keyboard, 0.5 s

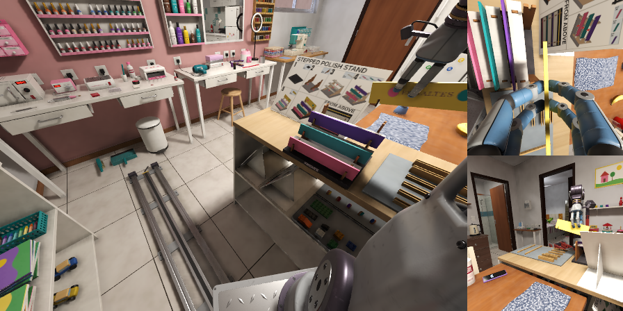R 489 146 454, 16 95 26, 74 -29 60, 0, tips 18 -6 145, 18 9 146, -18 9 146, -18 -6 146. Base. Camera 407, 0 66 75, 100 0 0

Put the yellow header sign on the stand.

> a66 f10 w79 q2 j15
